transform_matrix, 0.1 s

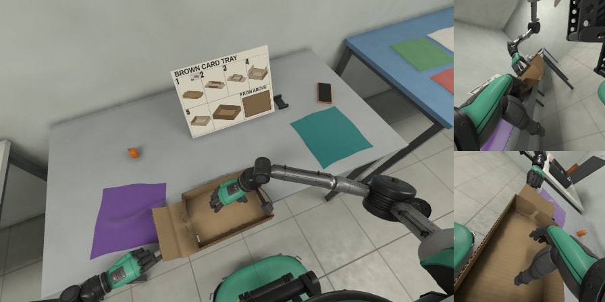R 417 48 850, 0 0 -100, 8 100 0, 96, tips 15 -9 124, 21 103 125, 4 103 125, -13 103 122, -28 101 104. L 338 352 814, 21 -55 -81, -8 82 -57, 70, tips 15 12 123, 15 -101 125, 6 -44 74, -10 -40 66, -21 -39 59. Base. Camera 201 111 1601, 49 -15 -86, -34 -94 -4
right matrix: -0.997 0.080 0.001 0.417 0.080 0.997 -0.003 0.048 -0.001 -0.003 -1.000 0.850; gripper: 0.096; thumb: 0.015 -0.009 0.124; index: 0.021 0.103 0.125; middle: 0.004 0.103 0.125; ring: -0.013 0.103 0.122; little: -0.028 0.101 0.104
left matrix: -0.973 -0.082 0.214 0.338 -0.189 0.815 -0.547 0.352 -0.130 -0.573 -0.809 0.814; gripper: 0.070; thumb: 0.015 0.012 0.123; index: 0.015 -0.101 0.125; middle: 0.006 -0.044 0.074; ring: -0.010 -0.040 0.066; little: -0.021 -0.039 0.059
base: 0.000 0.000 0.000

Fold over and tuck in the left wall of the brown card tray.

right matrix: -0.998 0.063 0.000 0.414 0.063 0.997 0.050 0.062 0.003 0.049 -0.999 0.863; thumb: 0.015 -0.012 0.123; index: 0.021 0.106 0.124; middle: 0.004 0.106 0.126; ring: -0.013 0.106 0.122; little: -0.029 0.104 0.102
left matrix: -0.973 -0.082 0.214 0.338 -0.189 0.815 -0.547 0.352 -0.129 -0.573 -0.809 0.813; index: 0.015 -0.106 0.123
